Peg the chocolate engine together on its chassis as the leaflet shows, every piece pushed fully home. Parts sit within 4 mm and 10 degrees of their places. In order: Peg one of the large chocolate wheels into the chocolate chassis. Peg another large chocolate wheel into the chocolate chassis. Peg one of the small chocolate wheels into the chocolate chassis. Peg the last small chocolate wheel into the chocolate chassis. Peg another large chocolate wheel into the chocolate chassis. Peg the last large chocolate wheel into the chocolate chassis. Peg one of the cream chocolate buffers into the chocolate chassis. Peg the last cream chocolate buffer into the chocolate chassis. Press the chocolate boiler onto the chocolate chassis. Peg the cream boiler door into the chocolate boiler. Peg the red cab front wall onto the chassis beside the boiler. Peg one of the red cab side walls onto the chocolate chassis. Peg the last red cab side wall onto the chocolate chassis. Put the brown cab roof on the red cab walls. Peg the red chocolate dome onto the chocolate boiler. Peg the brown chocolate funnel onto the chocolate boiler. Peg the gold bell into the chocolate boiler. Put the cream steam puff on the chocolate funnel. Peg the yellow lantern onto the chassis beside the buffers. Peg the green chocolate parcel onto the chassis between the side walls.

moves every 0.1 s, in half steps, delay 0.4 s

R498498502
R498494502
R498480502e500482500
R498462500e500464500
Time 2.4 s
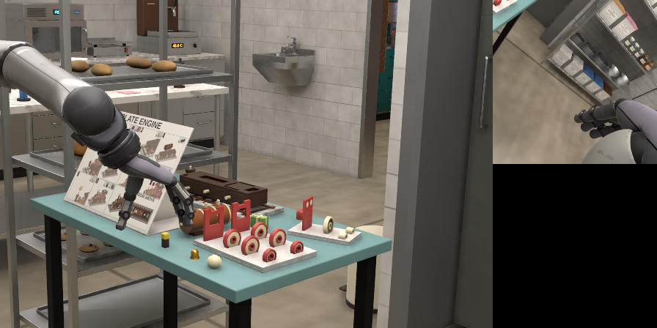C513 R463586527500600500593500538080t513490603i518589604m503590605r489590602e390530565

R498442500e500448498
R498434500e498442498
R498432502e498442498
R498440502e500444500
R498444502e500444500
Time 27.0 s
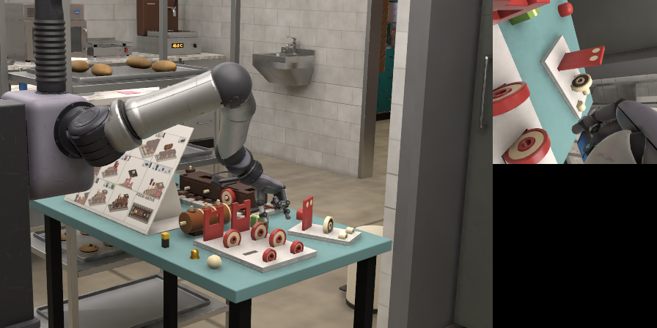C513 R519632687529590467575500566040t513503604i513575605m505537562r492534555e490545626

R500538502500498500500
R500552502
R500552502t500501500
R498544500t500505500i500496500m500500499
R496532501t500502500i500499500m500499500
R496520501t500504500i500496500m500499500
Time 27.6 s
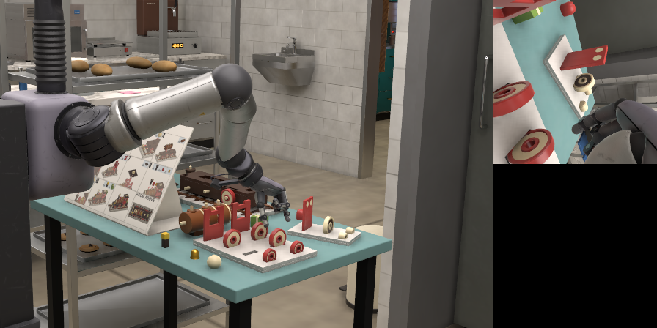C513 R520636687529590467574500567040t513503604i513575605m505537562r492534555e491547628

Rt500499500i500501500m500500501
hold
Rt500503500i500496500
R498498500t500505500i500496500
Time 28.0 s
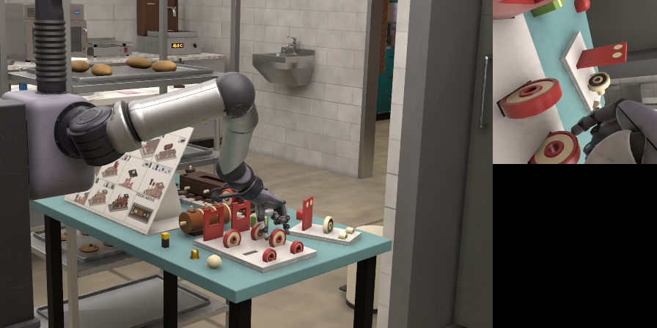C513 R520643687529590467574500567036t513506604i513573605m505536562r492534555e492551631

Ri500496500
Rt500505500i500496500
Rt500504500i500496500
Rt500501500i500499500
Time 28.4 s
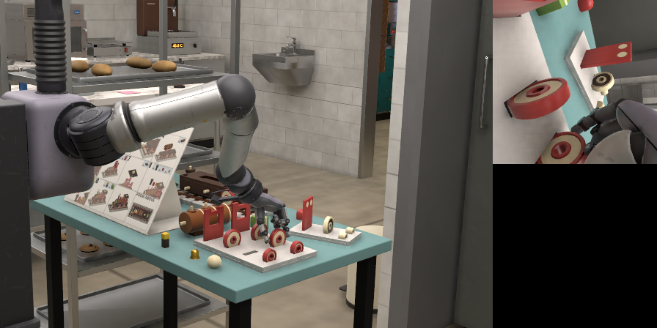C513 R520644687529590468574500567034t513507604i513571606m505536563r492534555e492551631

Rt500505500i500495500m500500499
Rt501510499i501490499m500500497r500500498
Rt501511499i501489499
Rt501512498i501488498m500500497r500500497
Rm500500497
Rt500512498r500500498
Rm500500497r500500498
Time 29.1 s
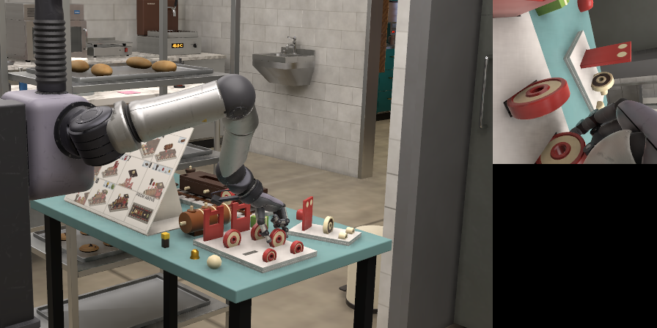C513 R520644687529590468574500567028t513512604i513568606m505537560r492534553e492551631

hold
Ri501488499m500500497r500500498
R498496500
R498488500t501512499m500500498r500501498
R498476500
R496456501502494498500
R496432501504488497500m500501499r500501499
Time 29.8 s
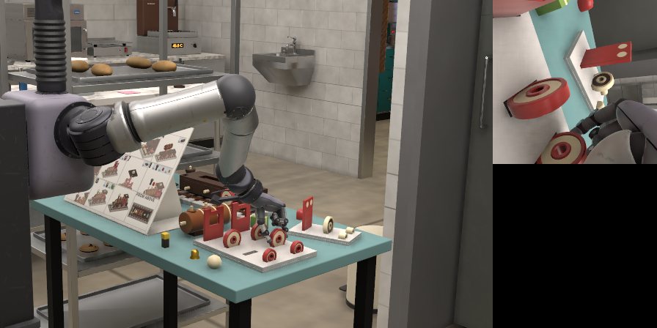C513 R520644687529590468574500567027t512512604i513568605m505537555r492534549e492551631

R496398499505476495500e481452428
R495366497509462492500
R495340495512448491500
R493326493516436490500
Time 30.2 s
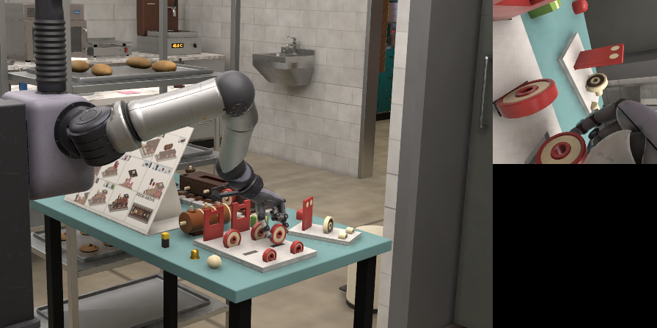C513 R520638687531590469572499569028t513512604i513567605m505537553r492535548e491548628

R491322494518428490500
R487324499523422491500
R482338512523422493500e440480406
R477352527525428493500e469514429
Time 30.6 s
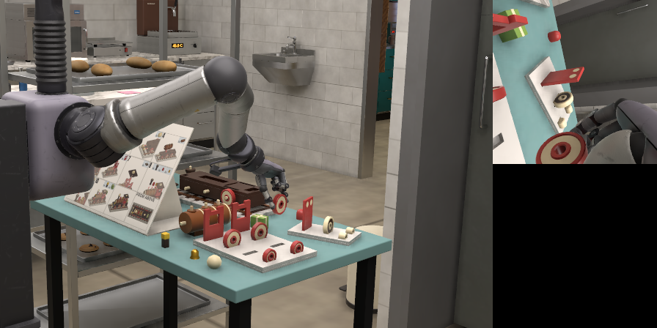C513 R520611687541590486549491587028t513512604i513567605m505538553r492536547e485539609

R465368546525428495500e507556454
R445386571526424499500e534572485
R425410591527418501500
R407438613527416505500
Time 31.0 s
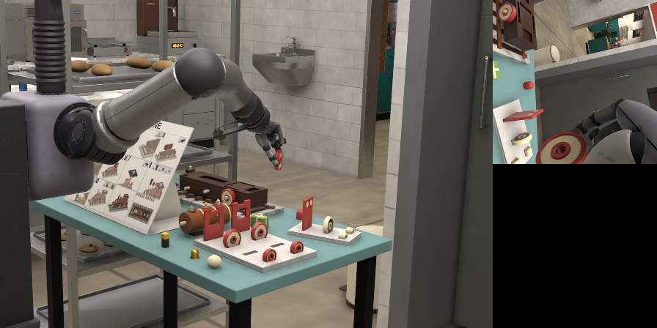C513 R518589688544589512514480597028t513512604i513567605m505538553r492536547e476536592

R396464628526420507500
R389484635524426509500
R391496635520434510500
R396502628516444509500
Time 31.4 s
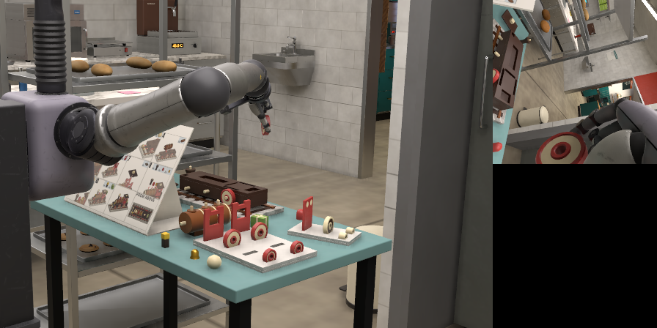C513 R507573702533585541473467591028t513512604i513567605m505538553r492536547e481545593

R412504606512456508500
R439504570
hold
hold
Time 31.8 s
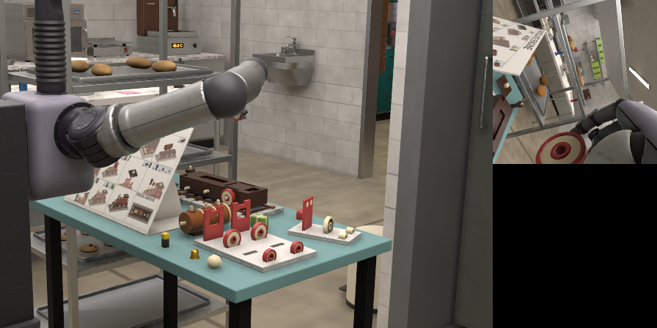C513 R489571726508580559442456569028t513512604i513567605m505538553r492536547e489548610

R492500502502498502500
hold
hold
hold
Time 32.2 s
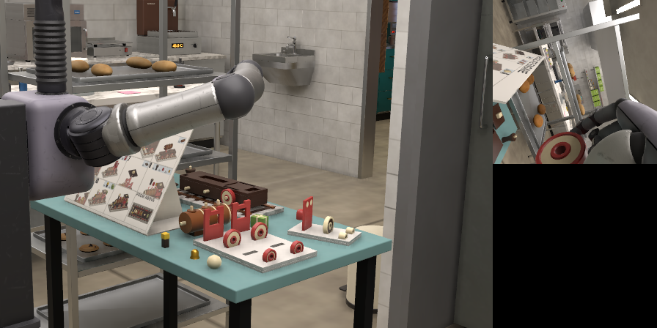C513 R483571732502579561438453563028t513512604i513567605m505538553r492536547e491550619

B500503500
R496498501 B500513500
B499529499
B499542498
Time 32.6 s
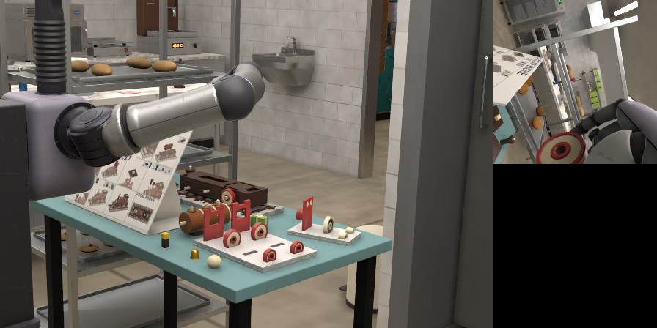C513 R483572732501578562438452562028t513512604i513567605m505538553r492536547e492550619

B499548498
B499545499
B500534499
B500517499
